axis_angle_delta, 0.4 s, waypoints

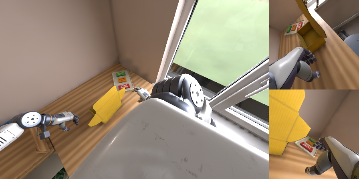R 292 -390 123, 52 -7 -85, 77 -39 50, 75, tips 15 2 124, 21 92 126, 4 92 125, -12 93 122, -27 94 107. L 502 32 144, -5 21 -98, 9 97 21, 34, tips 15 -22 125, 21 -71 125, 4 -71 126, -12 -72 122, -27 -74 109. Base. Head -56 54. Camera 91 -62 738, 33 -49 -81, -83 -55 0

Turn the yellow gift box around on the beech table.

right position: 0.1 0.0 0.0; rotation: -0.71 -0.69 -0.12 0.1; gripper: 7.4; thumb: 0.0 0.0 0.0; middle: 0.0 0.0 0.0; ring: 0.0 0.0 0.0; little: 0.0 0.0 0.0
left position: 0.0 0.1 0.0; gripper: 3.4; thumb: 0.0 0.0 0.0; index: 0.0 0.0 0.0; middle: 0.0 0.0 -0.1; ring: 0.0 0.0 0.0; little: 0.0 0.0 0.0
base: -1.3 -9.9 2.3
